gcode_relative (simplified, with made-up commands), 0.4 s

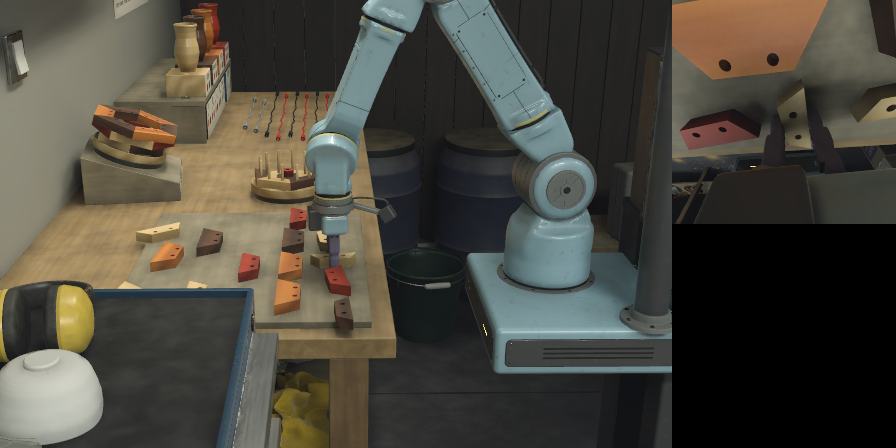R 430 28 28, -1 0 -100, 11 -99 0, 23. Camera 429 1436 603, 0 -94 -34, -100 0 0

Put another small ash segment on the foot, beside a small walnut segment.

G91 G1 X0.1 Y-0.4 Z16.6 A0.0 B0.0 C0.0 S0.0
